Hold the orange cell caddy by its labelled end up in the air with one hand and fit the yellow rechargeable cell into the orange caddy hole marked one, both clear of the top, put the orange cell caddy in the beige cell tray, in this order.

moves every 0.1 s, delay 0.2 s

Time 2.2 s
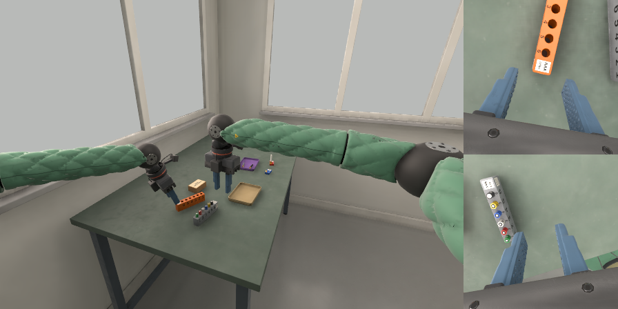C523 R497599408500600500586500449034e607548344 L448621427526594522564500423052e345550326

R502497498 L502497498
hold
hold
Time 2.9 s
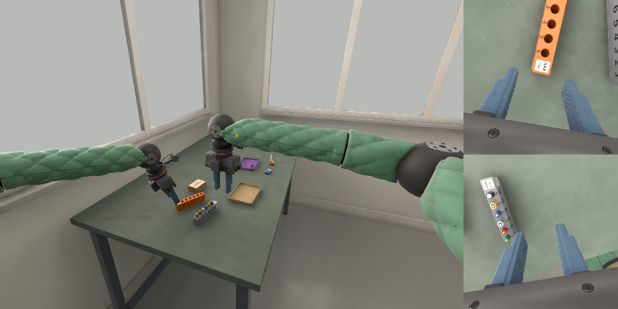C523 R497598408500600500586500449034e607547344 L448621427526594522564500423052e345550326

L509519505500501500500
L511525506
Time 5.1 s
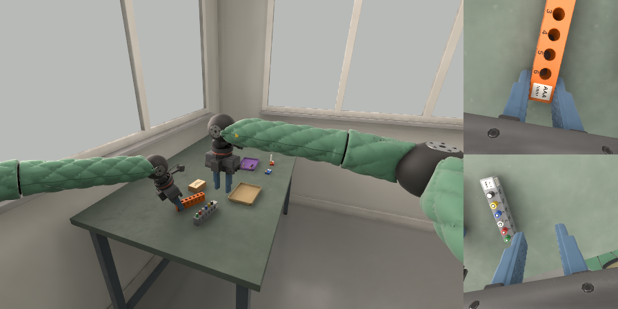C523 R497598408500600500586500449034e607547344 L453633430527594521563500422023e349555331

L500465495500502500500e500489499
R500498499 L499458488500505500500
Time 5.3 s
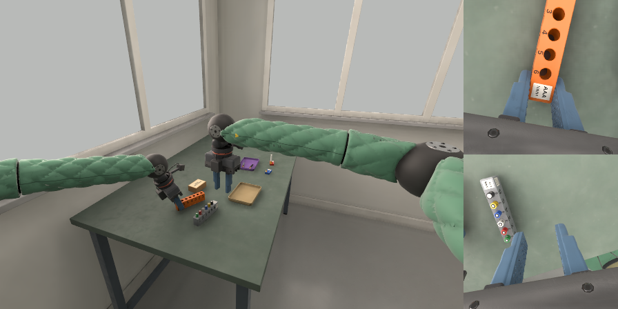C523 R497599408500600500586500449034e607547344 L453630430527594521563500422023e349553331

R496502503 L497462471500512500500
R491504510 L495474454500519500500
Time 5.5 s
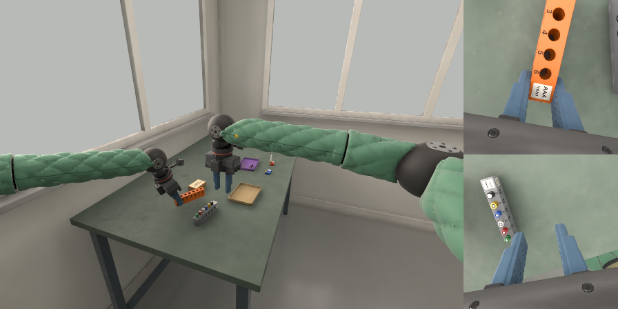C523 R497598408500600500586500449034e607547344 L452621428527594521560500420023e347550329

R481511520 L492486445500524500500e479504475
R473517529500501499500 L492490444500525500500e480504475
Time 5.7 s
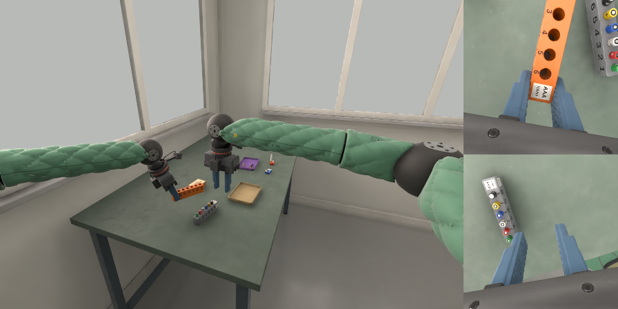C523 R495599410500600500586500448034e604548345 L451615419530594517550500413023e342550324

R472525530 L495494455500519500500e486505482
R478528525 L498497471499512500500e493504491
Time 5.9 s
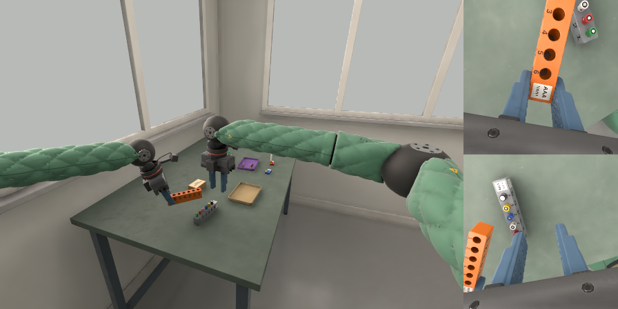C523 R491602415500600500586500448034e601549346 L450614411532594513537501407023e340550321

R488527515 L501498485
R496519506 L501498495500502500500
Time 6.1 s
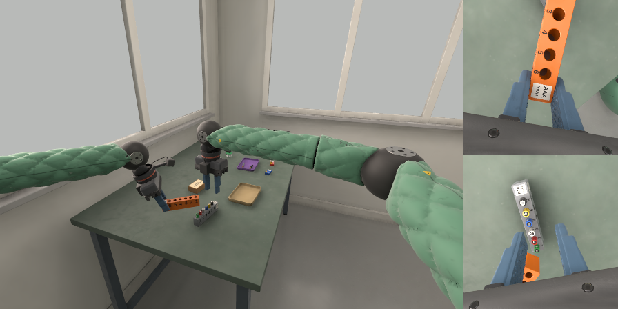C522 R486608421501600499585499448034e593552349 L449614403533594510526501403023e336552315

R500508501
L500498498
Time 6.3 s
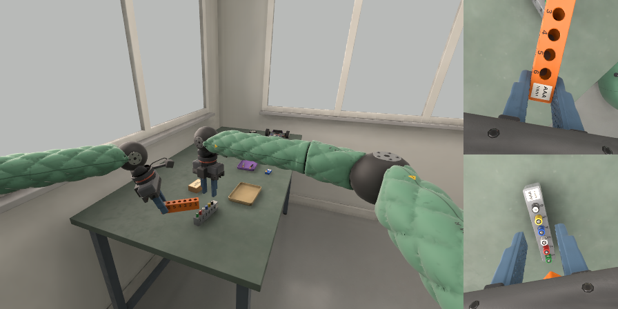C523 R484614424501600499585499448034e587556350 L449613400533594508523500403023e335551313

L500498498
hold
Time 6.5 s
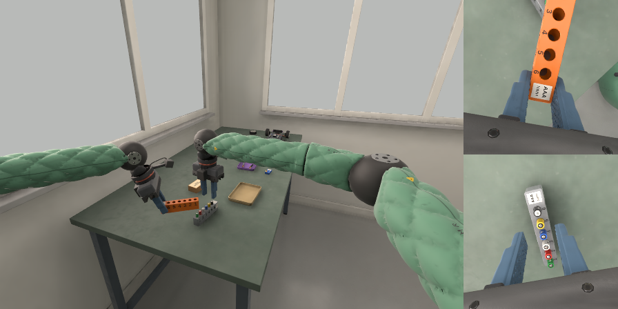C523 R483615424501600500585499448034e587556350 L449613400533594508522500403023e335551313

R501499499
hold
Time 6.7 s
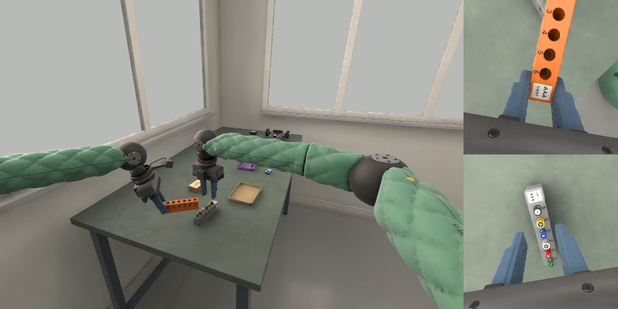C523 R484615424501600500585499448034e587556350 L449613400533594508522500403023e335551313

hold
L502498499
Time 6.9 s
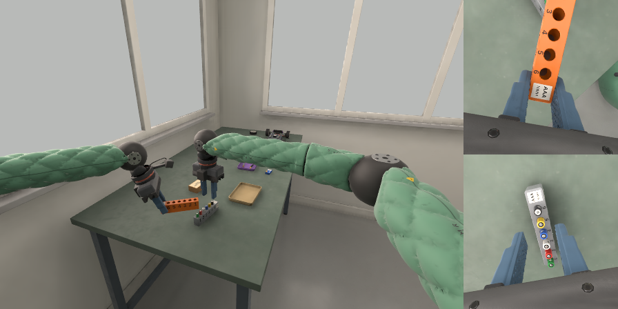C523 R484615424501600500585499448034e587556350 L449613400533594508522500403023e335551313

hold
R501498499
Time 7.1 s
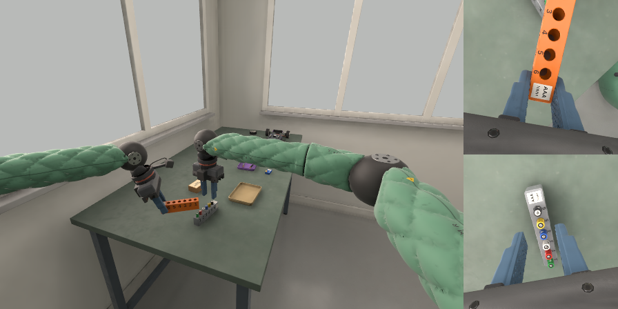C523 R484615424501600500585499448034e587556350 L449613400533594508522500403023e335551313

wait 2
R501503498 L501498499
R500509498
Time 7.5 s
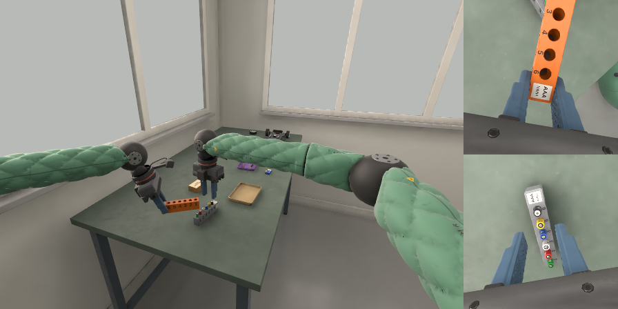C523 R484615424501600500585499448034e587556350 L449613400533594508522500403023e335551313

R500517498
R500522498500500501500
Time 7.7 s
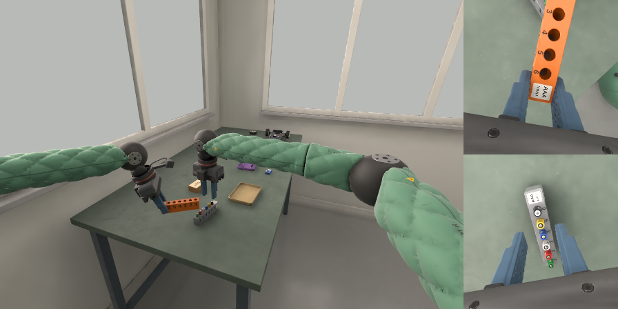C523 R484616424501600500585499448034e587557350 L449613400533594508522500403023e335551314

R500519498
R501513498
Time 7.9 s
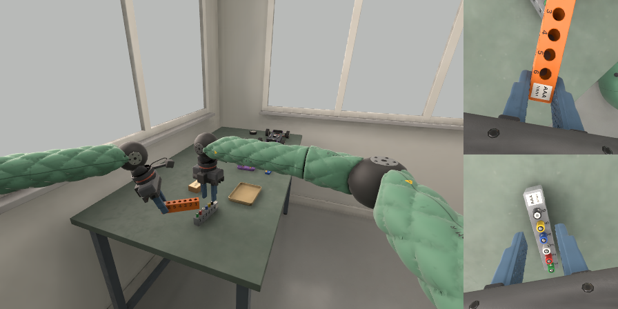C523 R483621424500600500585500448034e587560350 L449613400533594508522500403023e335551314

R501505499
R501501499
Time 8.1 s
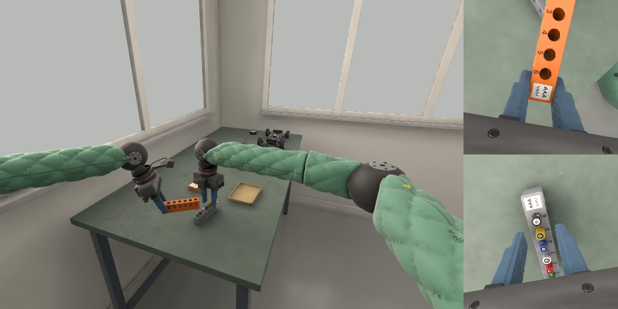C523 R483625423500600500585500448034e587562350 L449613400533594508522500403023e335551313

hold
hold
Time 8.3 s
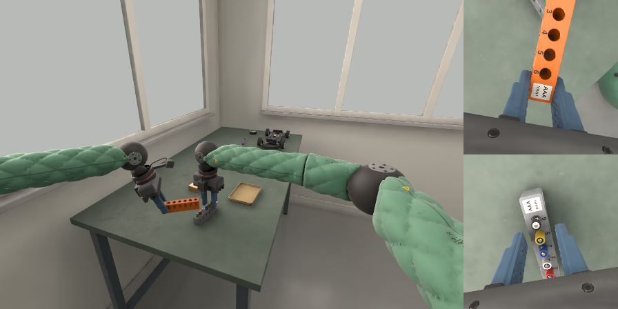C523 R483626423500600500585500448034e587562350 L449613400533594508522500403023e335551313

hold
hold
R500497498
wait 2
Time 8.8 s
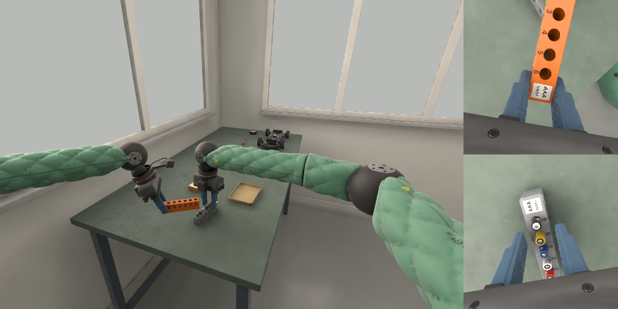C523 R483626423500600500585500448034e587562350 L449613400533594508522500403023e335551314

hold
R500498499500500500466
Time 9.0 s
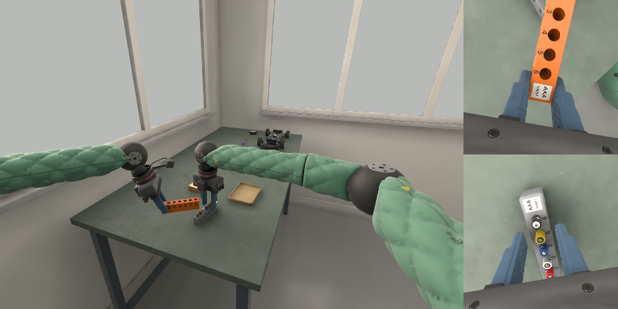C523 R483626423500600500585500448034e587562350 L449613400533594508522500403023e335551314

hold
hold
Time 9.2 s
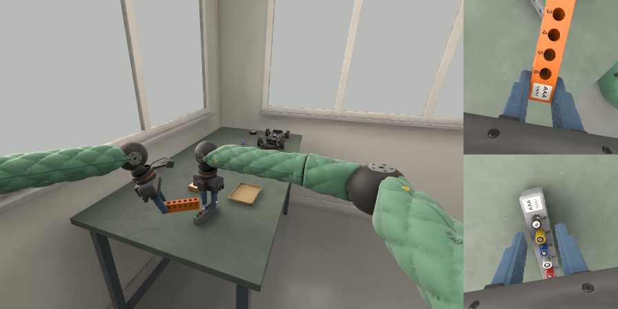C523 R483626423500600500585500448030e587562350 L449613400533594508522500403023e335551314

hold
hold
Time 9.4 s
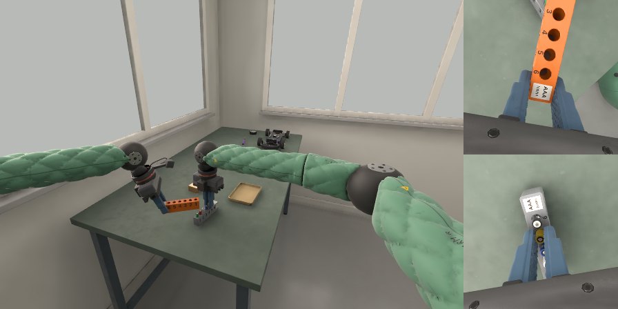C523 R483626423500600500585500448009e587562350 L449613400533594508522500403023e335551314

hold
R501492499
R501485499
R501476499
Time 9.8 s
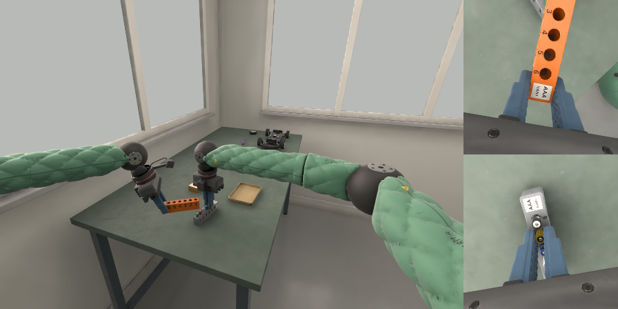C523 R483625423500600500585500448009e587562350 L449613400533594508522500403023e335551314

R501470498
R501457498
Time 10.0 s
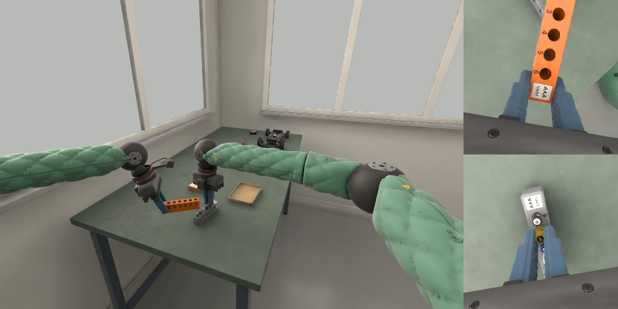C523 R483622423500600500585500448009e587559350 L449613400533594508522500403023e335551313

R500447498
R498446493500499500500
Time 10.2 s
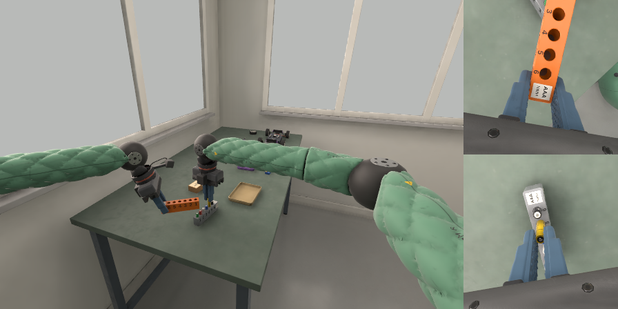C523 R483617423500600500585500448009e587558350 L449613400533594508522500403023e335551313

R494452485500497500500
R487465472501493500500
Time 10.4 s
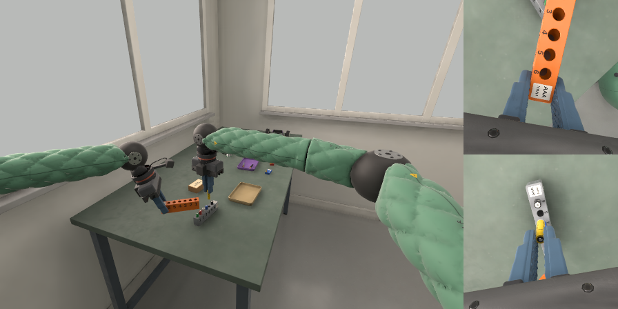C523 R483607423500600500585500448009e587552350 L449613400533594508522500403023e335551313

R481480462501490500500
R481494463500490500500
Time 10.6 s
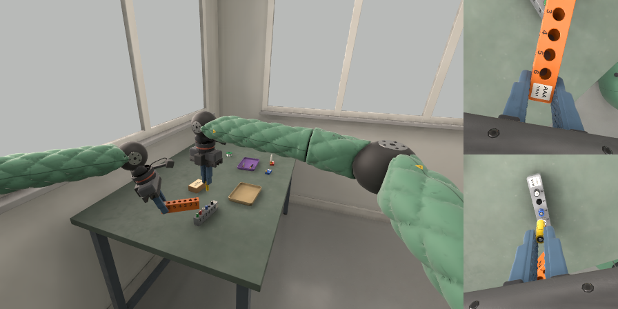C523 R481595419500600500587500450009e588545349 L449613400533594508522500403023e335551314

R486502472499493500500
R493510483499496500500
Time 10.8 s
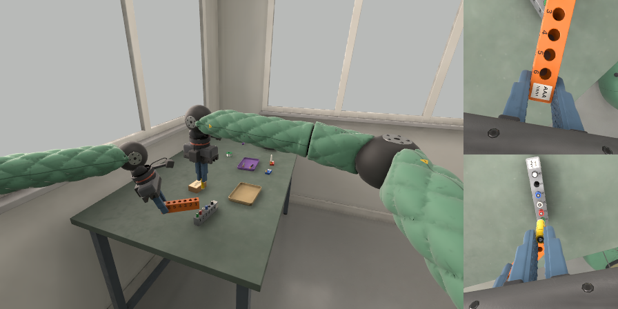C523 R478592413500600501590501456009e588544349 L449613400533594508522500403023e335551314

R498512493
R500508498
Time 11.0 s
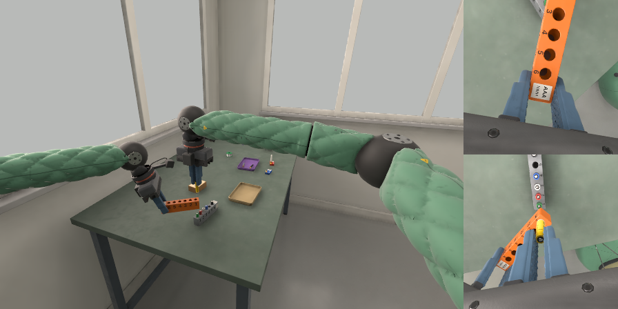C522 R474593407500600501592500461009e588545349 L449613401533594508522500403023e335551314

hold
hold
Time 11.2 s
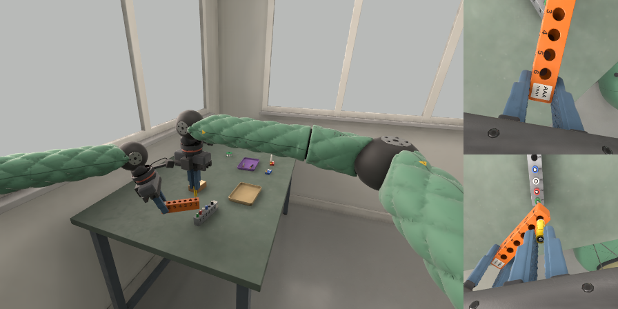C523 R474596406500600500592500462009e588547349 L449613401533594508522500403023e335551314

R501498498
hold
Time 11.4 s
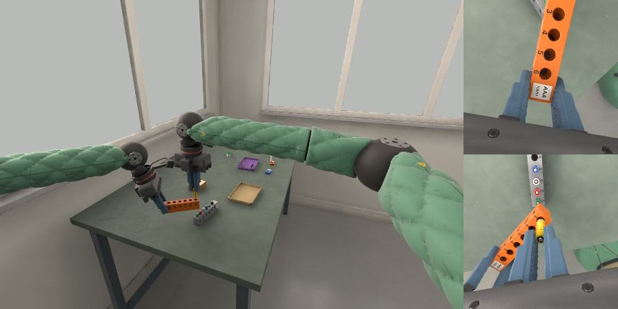C523 R474597406500600500592500462009e588547349 L449613400533594508522500403023e335551314

R501499499
R501501499
